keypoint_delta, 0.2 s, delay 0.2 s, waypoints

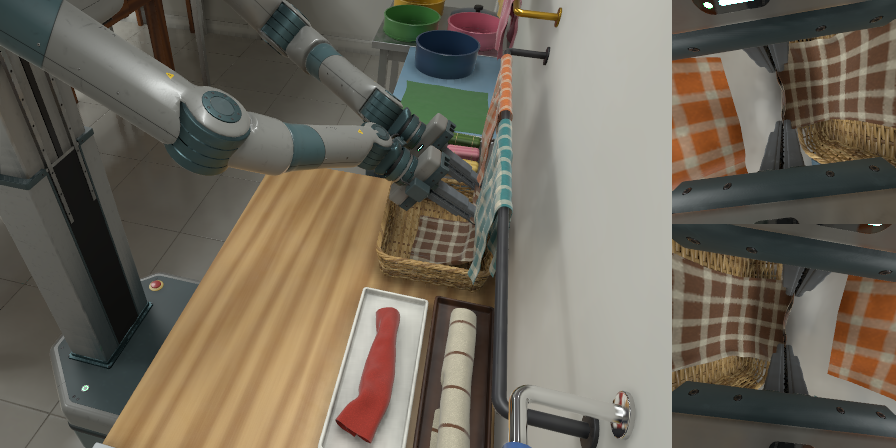R 297 667 779, 85 50 -16, 49 -86 -13, 2. L 323 665 882, 82 50 -26, -49 86 12, 2. Base. Camera 1616, 2 67 75, 100 -3 0

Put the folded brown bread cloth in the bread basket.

R474518500487517504486526504 L471523501494509502491518502 B500499500
